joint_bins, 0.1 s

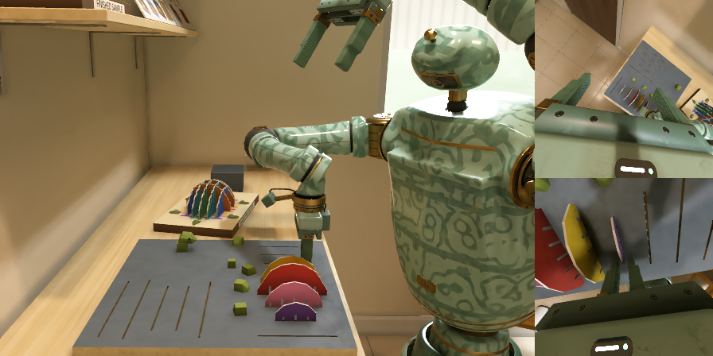R joints 99 32 -88 123 -132 112 79, 417 -94 45, 1 0 -100, -41 -91 0, 15. L joints 154 22 -87 80 150 -129 106, 522 107 473, 53 0 -85, 0 -100 0, 110. Torso joints 198. Base. Camera 916 751 490, -42 -87 -26, -90 43 2

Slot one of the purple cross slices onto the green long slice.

128 128 128 128 128 128 128 1 128 128 128 128 128 128 128 255 128 128 128 128
